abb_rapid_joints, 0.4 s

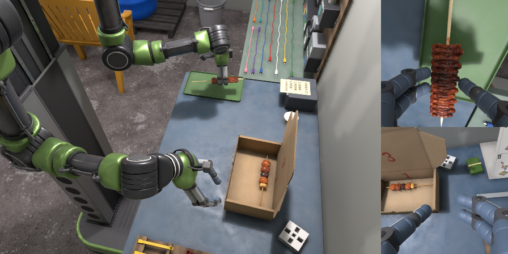R joints 10 -21 130 50 -81 70, 457 -180 1001, 64 5 -77, 1 -100 -5, 34, tips 0 -26 146, 12 25 146, -12 25 147. L joints 21 -10 107 -33 -82 -101, 398 389 855, 12 -7 -99, -11 99 -8, 36, tips 0 27 144, 12 -26 146, -12 -26 146. Torso joints 714. Base. Camera 497 -505 1684, -17 59 -79, 97 23 -4
T_ROB_R: MoveAbsJ [10.0,-20.9,130.0,49.8,-81.0,69.9], vmax, fine, tool0;
T_ROB_R: g_MoveTo 34.0;
T_ROB_R: Set_thumb [0.0,-26.1,145.5];
T_ROB_R: Set_index [11.5,25.0,146.4];
T_ROB_R: Set_middle [-11.5,25.1,146.9];
T_ROB_L: MoveAbsJ [20.8,-9.9,106.7,-33.0,-82.3,-101.4], vmax, fine, tool0;
T_ROB_L: g_MoveTo 36.3;
T_ROB_L: Set_thumb [0.0,27.4,144.5];
T_ROB_L: Set_index [11.5,-26.3,146.3];
T_ROB_L: Set_middle [-11.5,-25.8,146.0];
Set_torso [713.6];
Set_base [0.0,0.0,0.0];

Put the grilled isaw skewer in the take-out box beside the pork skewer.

T_ROB_R: g_MoveTo 33.8;
T_ROB_R: Set_thumb [0.0,-26.0,145.6];
T_ROB_R: Set_index [11.5,24.7,147.1];
T_ROB_R: Set_middle [-11.5,24.6,146.6];
T_ROB_L: MoveAbsJ [6.7,-12.1,114.7,-21.2,-96.0,-63.5], vmax, fine, tool0;
T_ROB_L: g_MoveTo 21.4;
T_ROB_L: Set_thumb [0.0,20.7,143.0];
T_ROB_L: Set_index [11.5,-18.9,144.5];
T_ROB_L: Set_middle [-11.5,-19.6,145.0];
